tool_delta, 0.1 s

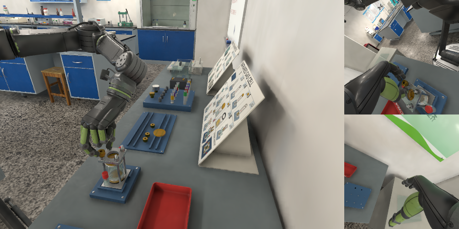R -297 44 42, 0 100 0, 90 0 -44, 96, tips 15 -12 123, 21 106 124, 4 106 125, -13 107 122, -28 104 102. L -179 325 412, 2 99 -14, 65 9 76, 25, tips 15 -27 124, 24 -67 125, 7 -67 125, -10 -40 66, -21 -39 59. Base. Camera 467, 1 48 88, 100 -1 0

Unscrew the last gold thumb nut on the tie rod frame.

R500501500500500500500 L498499502506504556500t500500500i500499500m500500500r500500499l500500500 B500500500
